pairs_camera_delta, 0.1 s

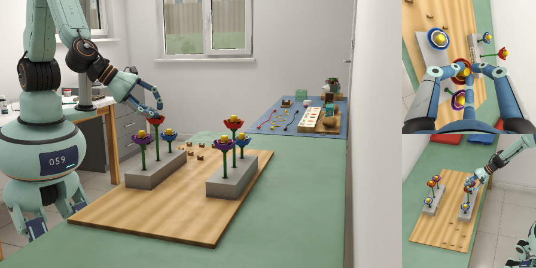R -131 -69 1096, 78 58 25, 41 -18 -89, 16, tips 0 -18 147, 11 7 145, -14 10 147. Base. Camera 406, -3 -97 -25

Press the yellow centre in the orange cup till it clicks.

position x=+0 y=+2 z=+0 grip=-15 thumb thumb_x=+0 thumb_y=+3 thumb_z=-1 index index_x=+0 index_y=+0 index_z=+0 middle middle_x=+3 middle_y=-4 middle_z=-2
